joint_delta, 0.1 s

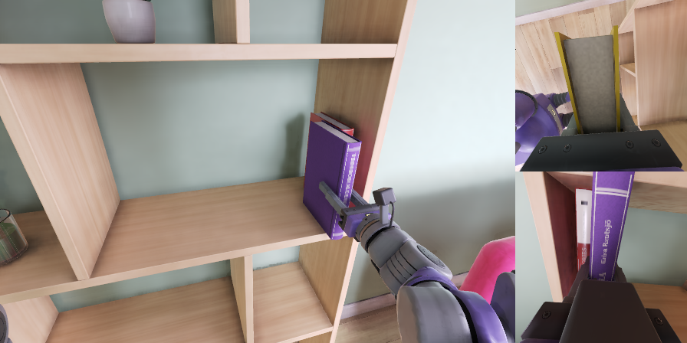R joints 27 -19 83 124 32 60, 527 -315 1032, 100 0 6, 0 100 0, 32. L joints 15 -16 81 0 75 -109, 337 273 788, 0 7 -100, 100 -9 0, 32. Torso joints 21. Head -15 27. Camera 97 -24 1320, 86 -23 -46, -26 -97 0

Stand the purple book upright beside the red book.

R500501501500500500515 L500499496500500500468
